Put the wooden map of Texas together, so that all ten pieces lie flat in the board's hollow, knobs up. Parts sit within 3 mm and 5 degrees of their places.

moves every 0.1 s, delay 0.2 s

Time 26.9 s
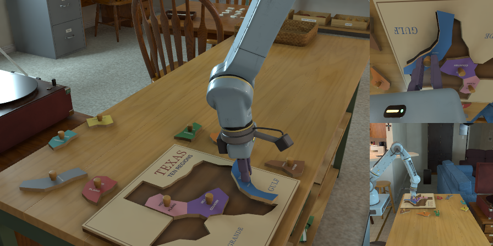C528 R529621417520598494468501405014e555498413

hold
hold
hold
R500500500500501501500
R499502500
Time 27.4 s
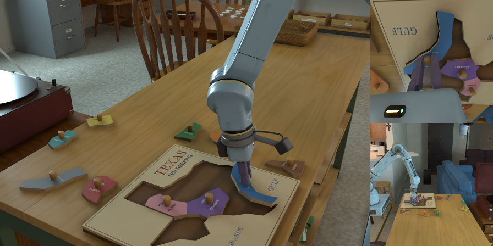C528 R529622417520598494468501405014e555498413

R499503501
R500504501
R500505500
R500505500
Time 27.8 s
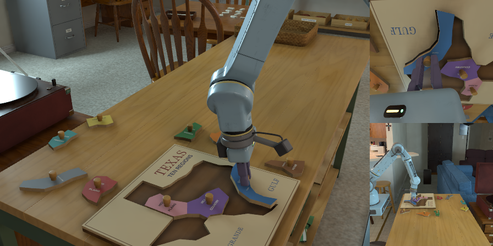C528 R529623417519598494467500405014e554499414

R500505500
R501504500
R501503500
R501502500
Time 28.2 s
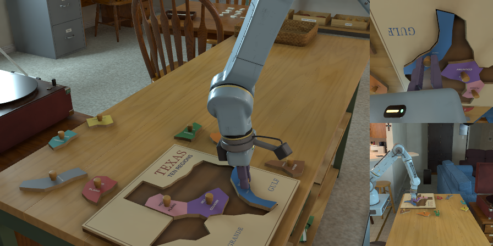C528 R529625417519598494467500405014e553500414

hold
R501501500
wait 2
R500501500500500500512
hold
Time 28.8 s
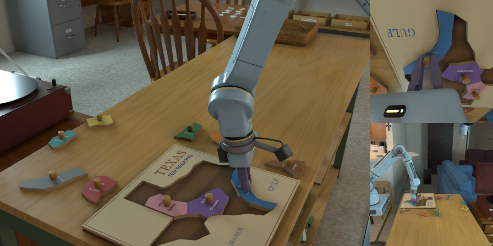C528 R530625417519598494467500405014e553500414

hold
hold
R500496499
R499488497
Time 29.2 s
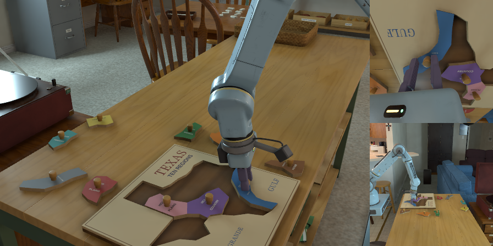C528 R530626417519598494467500405027e552501414

R499482499
R499483507500499500500
R499488519500497500500
R499495530500495500500
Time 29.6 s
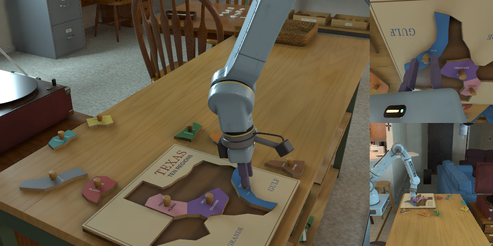C528 R529620417519598494468500405027e557497413

R499499540500493500500
R498501549500492500500
R498501552500491500500
R498500553500491500500
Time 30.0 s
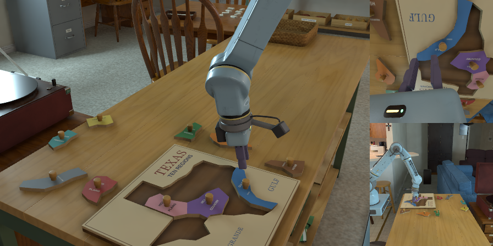C528 R529618431519598496476500403027e559498421

R498500554500491500500
R498500554500491500500
R498501549500492500500
R498503543501493500500
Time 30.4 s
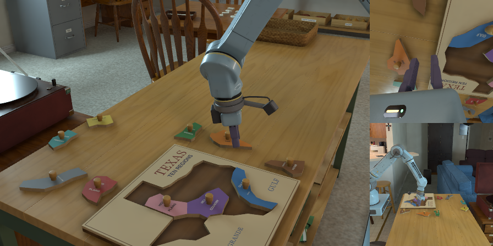C528 R528618454520598498489500401027e561503433

R499505532501495500500
R500505520500497500500
R499504512500498500500
hold
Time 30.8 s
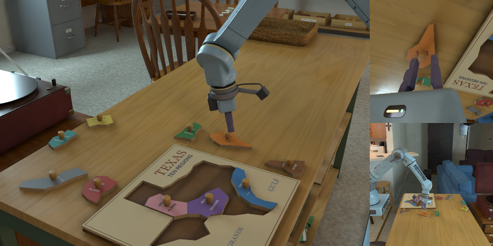C528 R528620471520598500498500400027e562509440

hold
hold
hold
R500500500
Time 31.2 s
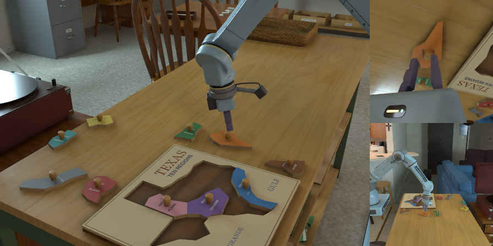C528 R527620473520598500500500400027e561509441

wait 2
R500504501
R500508501
R499513501
R499515500
R500513500
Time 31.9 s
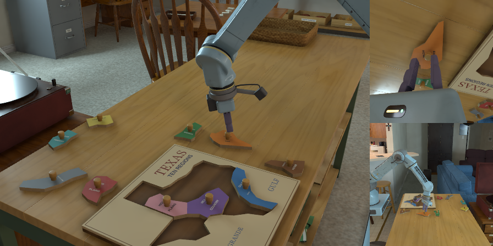C528 R527623473520598500500500400027e560511442

R500509500500499500473
hold
hold
R500500500
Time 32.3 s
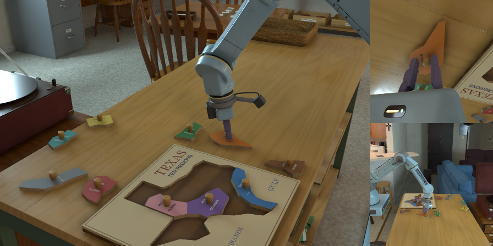C528 R527628473520598500500500400023e559514443

hold
hold
R500499500
R500493500
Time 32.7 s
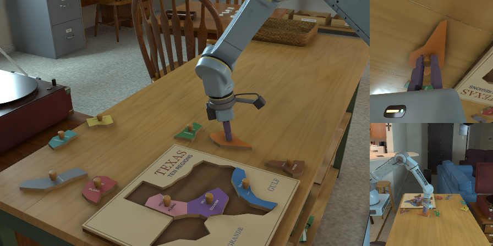C528 R527628473520598500501500400014e559514443

R500485499500501500500
R498478493500504500500
R495476486500508500500
R490478475500516500500
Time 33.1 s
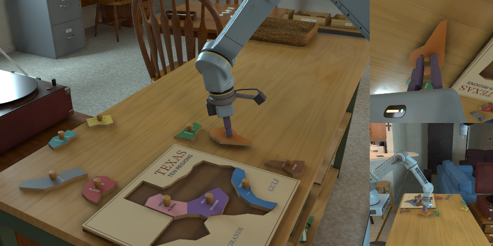C528 R527622472520598500498500400014e560510441

R486484465500523500500e497488482
R481492454500530500500
R479498447499534500500
R477500442499537500500
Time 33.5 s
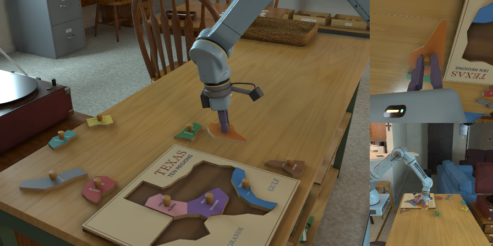C528 R521615458519598494466501406014e559505433

R477500443500537500500
R478500445500537500500
R479500445499537500500
R479500444499537500500
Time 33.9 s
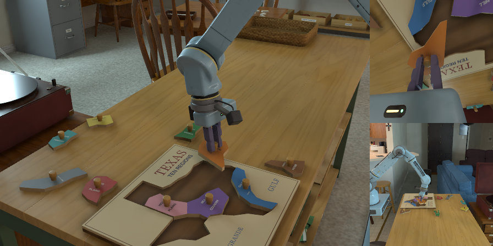C528 R511615433512598485422500438014e553502420

R478500444500537500500
R479500446500537500500
R481500447500536500500
R483499453500532500500
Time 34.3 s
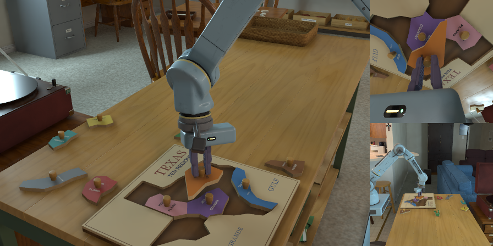C528 R502615409502598480401500490014e549500405

R486500461500526501500
R490502473500518501500
R493505482499512500500
R496510490499507500500
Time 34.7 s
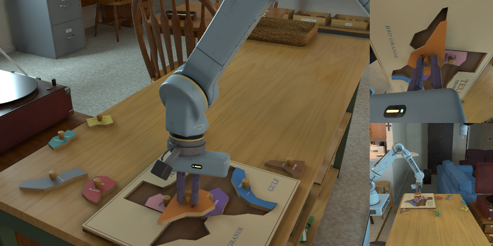C528 R496615392493598481404499528014e547500391

R498514496500503500500
R500513499
R500508500
R501504500
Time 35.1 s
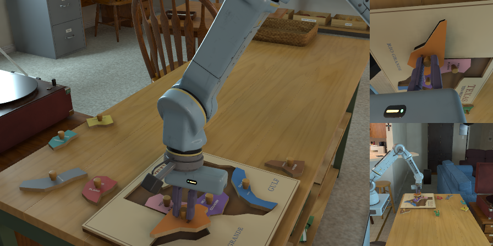C528 R494621389492598481406500535014e544503390

R500501500
hold
hold
hold
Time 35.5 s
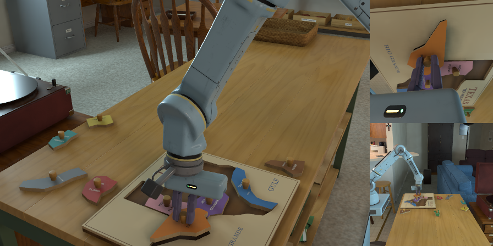C528 R495621389492598481406500535014e543503390

R500501500
R499502499501500500500
R499503499
R499504499
R500504501
R500503501
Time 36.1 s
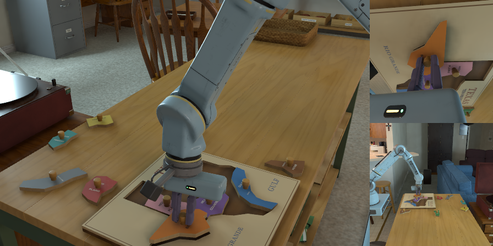C528 R494622388492598482406499535014e542504390

R500502501
R500504500
R500504500
R500504500
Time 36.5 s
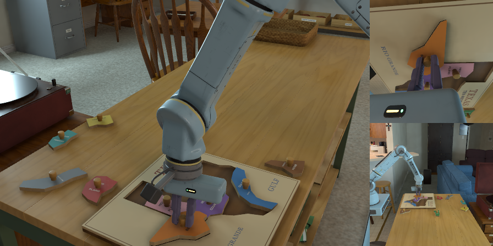C528 R494624389492598482406499535014e541505390

R499503500
hold
hold
R500500500500500501512
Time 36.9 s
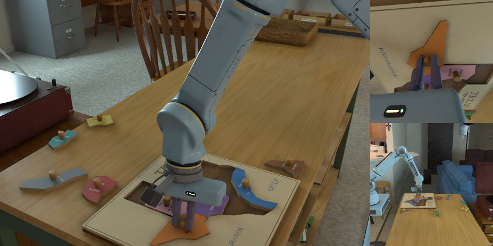C528 R494625389493598482406499535014e541506391

hold
hold
hold
R500499500
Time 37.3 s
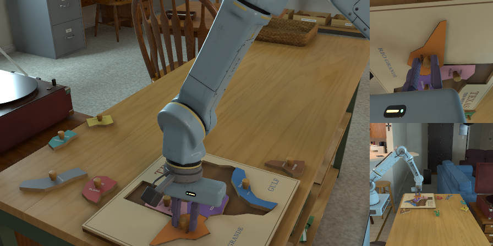C528 R494625389492598482406499535027e541506391

R498490501
R496481502
R494479508499502500500
R491484515498505501500
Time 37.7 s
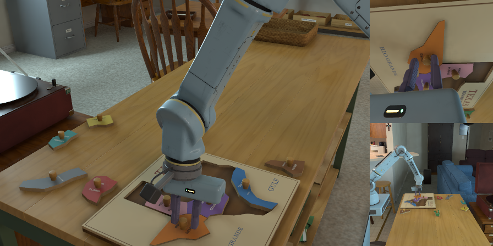C528 R493621389492598482406499535027e543504390

R486492527496509502500
R481497537494512503500
R477500547493516504500
R474500551492518505500
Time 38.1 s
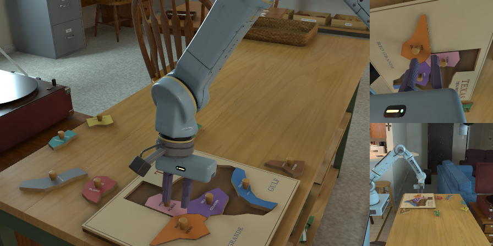C528 R487617400487597477411499547027e544504397

R473500553492518506500
R473500554493518506500
R473500554494518506500
R473500554494519507500e499520536
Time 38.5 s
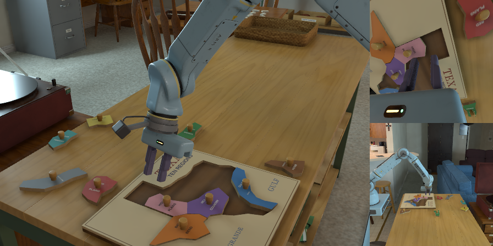C528 R476617423473592472427499569027e542511413

R473500556494519508500
R474499554495518509500
R473500554495518509500
R473500553496518509500
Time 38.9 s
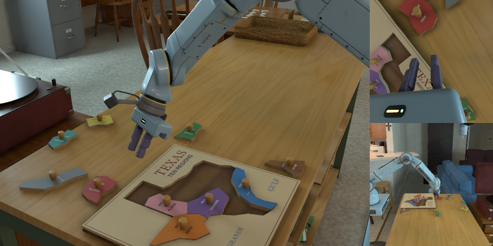C528 R465616447455586475449499586027e541520427

R473500553497519509500
R473500553498519509500
R473500553498519509500
R473500554499519510500
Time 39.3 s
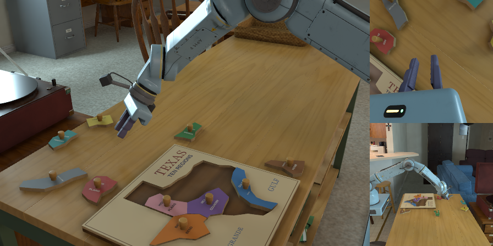C528 R453617470439578485474499597027e539532437

R473500553500518510500
R473500554500518510500
R476503545500516509500
R481505538501514507500
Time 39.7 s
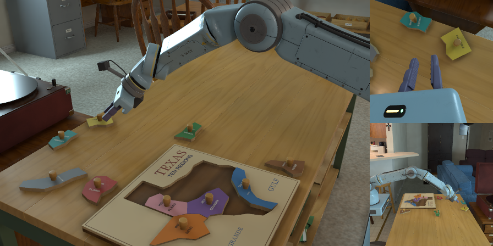C528 R442616493427569501501500600027e536549443

R487505525501510505500
R491504514501506503500
R495502506
hold
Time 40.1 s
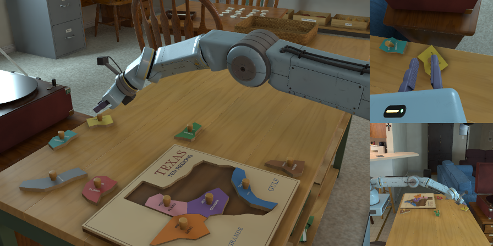C528 R436618505423563513517500599027e535566446

R499500500
hold
hold
hold
R500505499
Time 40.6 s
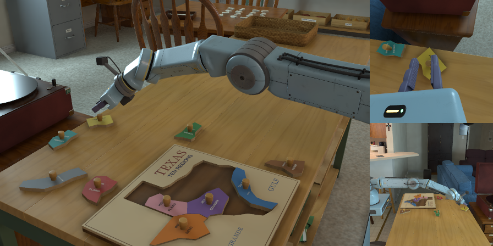C528 R436619505423563514517499599027e535568446

R500510498
R500515498
R500516499
R500513500
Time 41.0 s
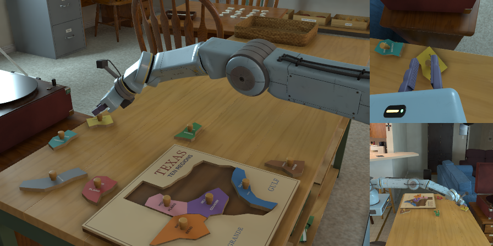C528 R436622505423563514517499599027e535570446

R500508501
R500504500
hold
hold
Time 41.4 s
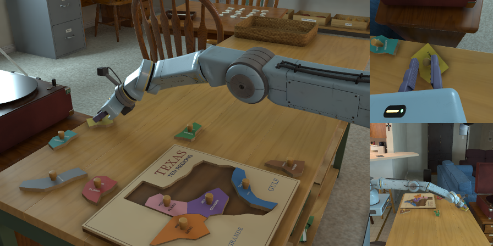C528 R436627505423563514517499599027e535574446

R500500500500500500473
hold
hold
hold
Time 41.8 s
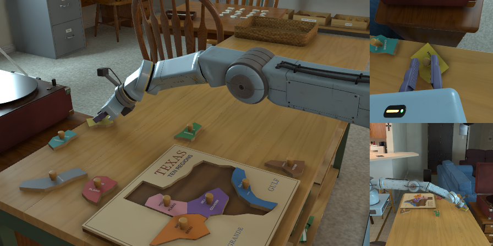C528 R436626504423563514517499599017e535574446

hold
hold
R500499500
R500492500
R500485500
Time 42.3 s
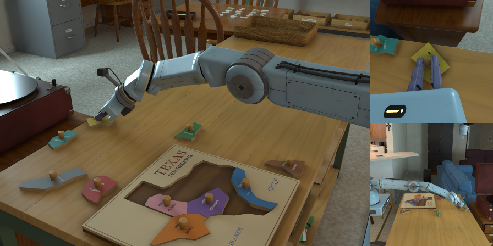C528 R436626505423563514517499599014e535574446

R502478496500499500500
R505476490500498500500
R509478480500496500500
R512485472500493500500
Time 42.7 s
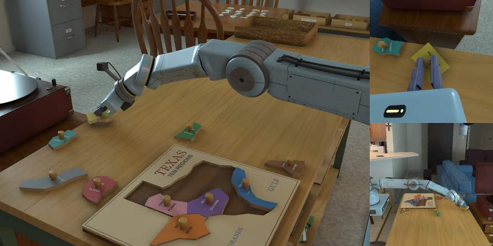C528 R436619504423562513516499599014e535562445

R516492463500491500500
R519497456500490499500
R521500450500489499500
R522500448500488500500
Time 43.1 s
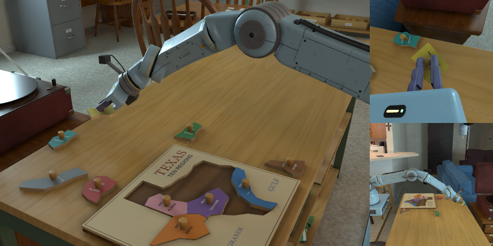C528 R442614490422562506506499600014e541541445

R523500448499488500500
R523500447499487500500
R522501449500488500500
R523501448500488500500
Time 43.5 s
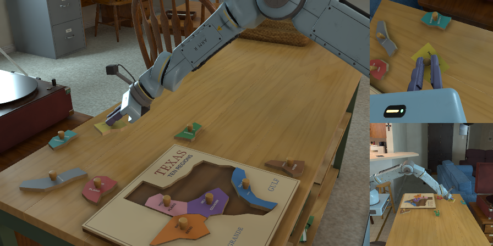C528 R451614468422562492489499599014e551529449

R523501449499488499500
R523501448499488499500
R522501449500488500500e512495506
R522501450500488500500
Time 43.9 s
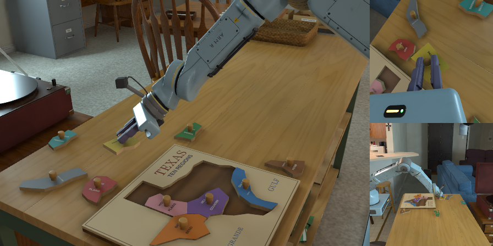C528 R461614446425563479472499596014e558524452

R520501455499490500500
R517501460499491500500
R513503471500494500500
R508506481500496500500
